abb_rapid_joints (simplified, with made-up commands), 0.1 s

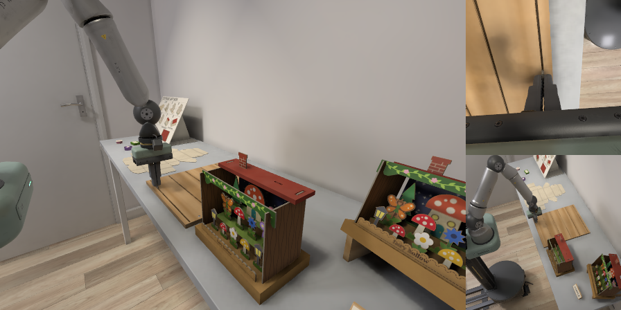R joints -27 38 -19 125 33 21 72, 439 79 21, 0 0 -100, -100 0 0, 2. Torso joints 554. Base. Camera 251 -586 315, 58 76 -30, 80 -61 -1
MoveAbsJ [-27.4,38.5,-18.6,124.9,32.9,21.3,71.6], v10, fine, tool0;
g_MoveTo 2.1;
Set_torso [554.2];
Set_base [0.0,0.0,0.0];

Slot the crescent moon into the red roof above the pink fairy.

MoveAbsJ [-28.6,36.9,-20.0,125.2,32.0,22.7,72.4], v80, fine, tool0;
g_MoveTo 0.0;
Set_base [-0.2,0.0,0.0];
